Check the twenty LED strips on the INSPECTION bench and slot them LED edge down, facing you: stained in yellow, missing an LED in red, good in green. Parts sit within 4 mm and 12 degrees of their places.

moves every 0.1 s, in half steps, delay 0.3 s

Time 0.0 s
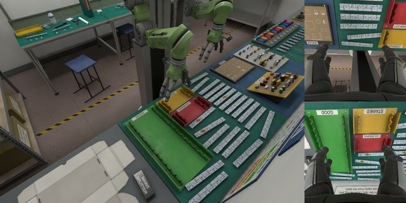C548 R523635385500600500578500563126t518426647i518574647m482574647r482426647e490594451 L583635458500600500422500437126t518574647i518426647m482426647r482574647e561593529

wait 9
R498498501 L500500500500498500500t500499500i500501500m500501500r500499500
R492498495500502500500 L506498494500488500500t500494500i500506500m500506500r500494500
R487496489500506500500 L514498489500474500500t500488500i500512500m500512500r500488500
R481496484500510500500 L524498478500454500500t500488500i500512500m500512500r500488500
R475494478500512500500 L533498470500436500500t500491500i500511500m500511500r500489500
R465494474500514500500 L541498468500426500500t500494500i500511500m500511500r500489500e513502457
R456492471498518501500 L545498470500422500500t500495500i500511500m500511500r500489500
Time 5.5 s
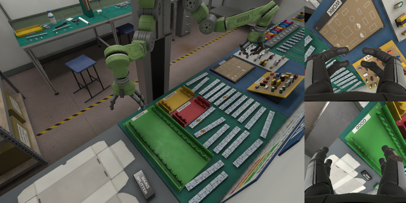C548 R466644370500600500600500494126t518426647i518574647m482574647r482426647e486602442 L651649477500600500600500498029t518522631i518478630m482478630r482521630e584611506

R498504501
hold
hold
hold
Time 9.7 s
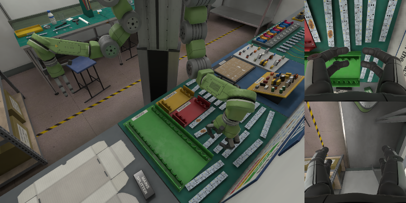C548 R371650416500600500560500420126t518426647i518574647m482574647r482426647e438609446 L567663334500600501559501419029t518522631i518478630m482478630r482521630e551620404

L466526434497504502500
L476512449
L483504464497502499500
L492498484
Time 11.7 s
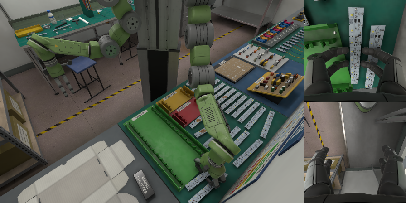C548 R371650416500600500560500420126t518426647i518574647m482574647r482426647e438609446 L552688306500600499550500414028t518522630i518478630m482478630r482521630e548614383

hold
L501502502t500495500i500505500m500505500r500495500
hold
Li500505500m500505500r500495500
Lt500497500i500502500m500502500r500500501
Lt500500499i500503499m500503499r500497499
Lt500499498i500505497m500505497r500494497
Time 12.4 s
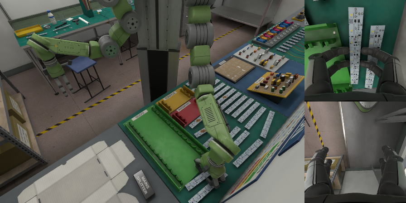C548 R371650416500600500560500420126t518426647i518574647m482574647r482426647e438609446 L553688306500600499550499414022t518519630i518481631m482481631r482519631e548614383

hold
L502500503
L502488503t500499500i500504499m500504499r500495498
L500472504
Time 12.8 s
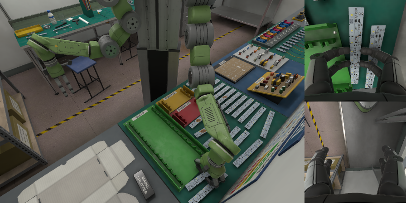C548 R371650416500600500560500420126t518426647i518574647m482574647r482426647e438609446 L552688306500600499550499414021t518518630i518482630m482482630r482518631e548614383

L492450510500506500500
L480438524502516499500
L452448553502536499500
L427470580500554500500r500496498
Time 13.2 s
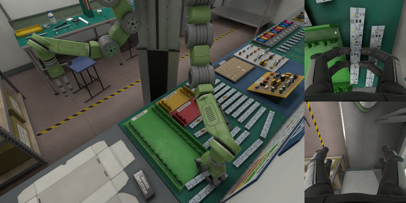C548 R371650416500600500560500420126t518426647i518574647m482574647r482426647e438609446 L553686306500600499551499414019t518518630i518483630m482483630r482517630e548615383

L412488598500566500500
L410494602502568499500
L408500603503570501500
L407502601503570501500
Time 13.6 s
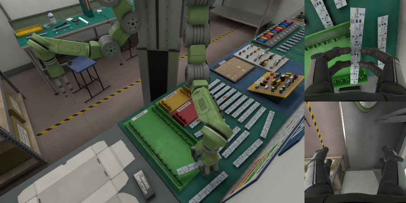C548 R371650416500600500560500420126t518426647i518574647m482574647r482426647e438609446 L544676315500600499529499404019t518518630i518483630m482483630r482517630e545619393

L409502600503570501500
L410500602503570501500
L412502601501568502500
L415506594501566502500
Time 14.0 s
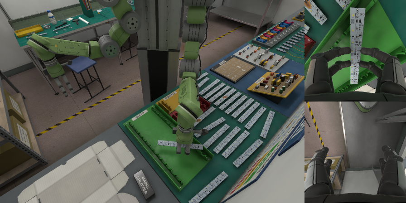C548 R371650416500600500560500420126t518426647i518574647m482574647r482426647e438609446 L525675336500600499481499402019t518518630i518483630m482483630r482517630e541624411

L425516584501558502500
L439526568501548502500
L463538544501530502500
L487544517
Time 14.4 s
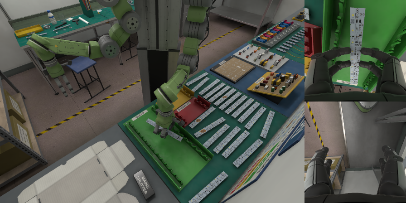C548 R371650416500600500560500420126t518426647i518574647m482574647r482426647e438609446 L507676356500600499438500421019t518518630i518483630m482483630r482517630e542625425

L499540503
L503528501
L501514502
L501504502m500503499
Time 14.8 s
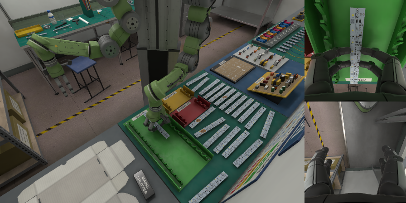C548 R371650416500600500560500420126t518426647i518574647m482574647r482426647e438609446 L499682366500600499422500438019t518518630i518483630m482483630r482517630e543627429

hold
hold
hold
L501502502i500501499m500502499r500498499
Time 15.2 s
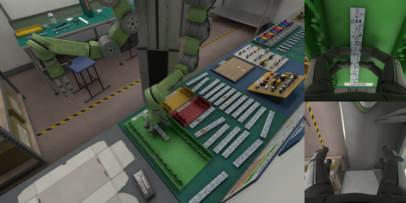C548 R371650416500600500560500420126t518426647i518574647m482574647r482426647e438609446 L499686365500600499422499437019t518518630i518483630m482483630r482517630e543627429

Lt500501500i500501500m500501500r500499500
Li500499500m500499500r500501500
L501500502t500502500i500498500m500498500r500502500
L502488499t500503500i500497500m500497500r500503500
L506474494500494500500t500503500i500496500m500496500r500504500
L521466473501474502500t500508500i500491500m500491500r500509500
L540470450503452501500t500512503i500486503m500486503r500514503
L552476428504432502500t500514508i500482510m500483510r500518510
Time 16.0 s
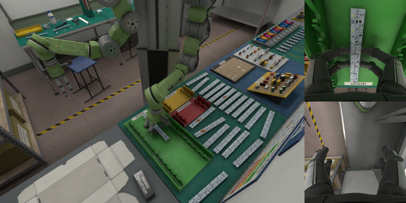C548 R371650416500600500560500420126t518426647i518574647m482574647r482426647e438609446 L498685365500600499422499437024t518521630i518481630m482481630r482519630e543627429

L561484416505422501500t500517516i500482516m500482516r500518516
L563488412505418501500t500513514i500487513m500487513r500513513
L563486412504418500500i500492507m500492507r500508507
L565486411506418499500t500503502
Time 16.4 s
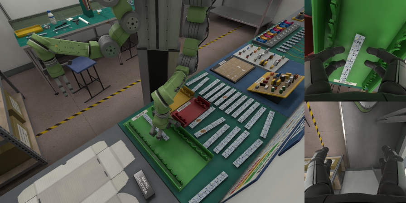C548 R371650416500600500560500420126t518426647i518574647m482574647r482426647e438609446 L506679354498600501451500413053t518534635i518465636m482465636r482535636e541626423

L567486410506418499500
L567488410506424499500
L567490410505434497500
L564490414503448498500
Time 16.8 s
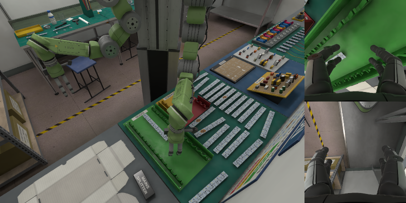C548 R371650416500600500560500420126t518426647i518574647m482574647r482426647e438609446 L519677335496600505508505400075t518545647i518454646m482454646r482546646e539624409

L561492416503458498500
L556494426502470499500
L550494432499480498500
L547496439499488498500
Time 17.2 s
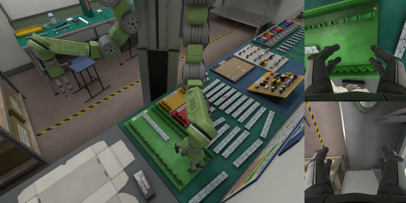C548 R371650416500600500560500420126t518426647i518574647m482574647r482426647e438609446 L533675316494600507550509414076t518545646i518454646m482454646r482546646e542618391

L541496444499492498500
L532498457
L523498469
L512498485
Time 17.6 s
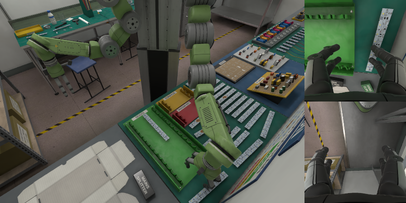C548 R371650416500600500560500420126t518426647i518574647m482574647r482426647e438609446 L543675302494599508561510422076t518545646i518454646m482454646r482546646e546608375

hold
L499498503
hold
hold
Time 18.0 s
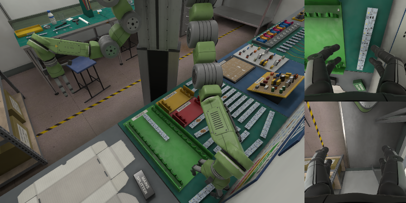C548 R371650415500600500560500420126t518426647i518574647m482574647r482426647e438609446 L547675296494600508562510422076t518545646i518454646m482454646r482546646e548601368

hold
L503510501
L504520500
L504528500
L503532501
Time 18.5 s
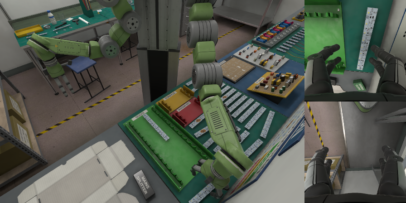C548 R371650416500600500560500420126t518426647i518574647m482574647r482426647e438609446 L547675296494600507562509422076t518545646i518454646m482454646r482546646e548601368

L500530504
L495524510
L489510516
L482504525
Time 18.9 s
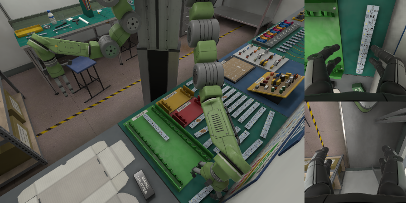C548 R371650416500600500560500420126t518426647i518574647m482574647r482426647e438609446 L547680295494600508562510422076t518545646i518454646m482454646r482546646e548599366

L482498525
L485498521
L493498511
hold
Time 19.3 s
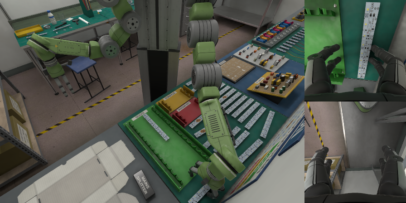C548 R371650416500600500560500420126t518426647i518574647m482574647r482426647e438609446 L546684297494600507562509422076t518546646i518454646m482454646r482546646e547603369

L501498502
hold
hold
hold
